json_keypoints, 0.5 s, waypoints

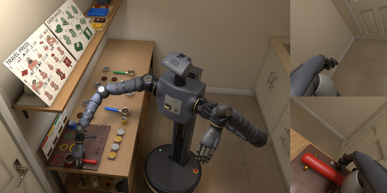R 647 -375 29, 0 0 -100, 87 49 0, 62, tips 15 8 124, 23 85 125, 6 85 125, -10 41 64, -21 38 58. L 420 350 485, 0 0 -100, -100 0 0, 96, tips 15 12 123, 21 -106 124, 4 -106 125, -13 -107 122, -28 -104 102. Base. Camera 1136 538 1440, -60 -45 -66, -59 81 -1
{"right": {"points": [647.0, -374.6, 148.8, 611.1, -394.9, 28.9, 682.7, -354.9, 28.7], "thumb": [15.1, 8.0, 124.3], "index": [23.5, 84.8, 125.5], "middle": [6.1, 85.2, 125.3], "ring": [-9.6, 40.5, 64.4], "little": [-21.0, 38.0, 57.7]}, "left": {"points": [420.2, 350.4, 605.0, 362.1, 350.3, 485.1, 478.1, 350.4, 485.0], "thumb": [15.1, 12.0, 123.1], "index": [21.1, -105.7, 124.2], "middle": [4.0, -106.2, 125.3], "ring": [-12.5, -106.9, 121.5], "little": [-28.1, -104.4, 102.2]}, "base": [0.0, 0.0, 0.000]}

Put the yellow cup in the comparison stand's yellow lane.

{"right": {"points": [634.6, -372.7, 198.7, 601.7, -397.1, 78.7, 670.5, -352.3, 78.8], "thumb": [15.1, 7.9, 124.3], "index": [23.5, 85.0, 125.5], "middle": [6.1, 85.4, 125.2], "ring": [-9.6, 40.6, 66.4], "little": [-21.4, 39.0, 59.9]}, "left": {"points": [420.1, 350.3, 605.1, 362.1, 350.3, 485.1, 478.1, 350.3, 485.1]}}
